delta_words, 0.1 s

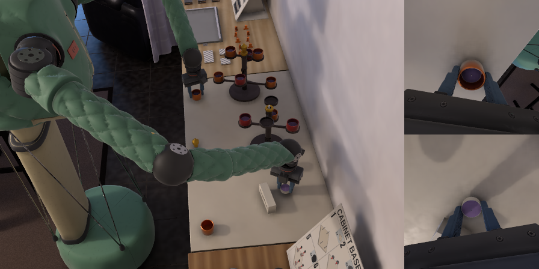R 210 1367 1017, 0 100 0, 88 0 -48, 36. L -137 1371 1601, 0 100 0, -95 0 -32, 47. Base. Camera 1397, -6 72 69, 100 8 0

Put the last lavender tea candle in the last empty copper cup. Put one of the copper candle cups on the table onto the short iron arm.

R left 7 up 26 near 4 tipaway 0 close 35 L up 1 tipaway 0 close 10 B500500500
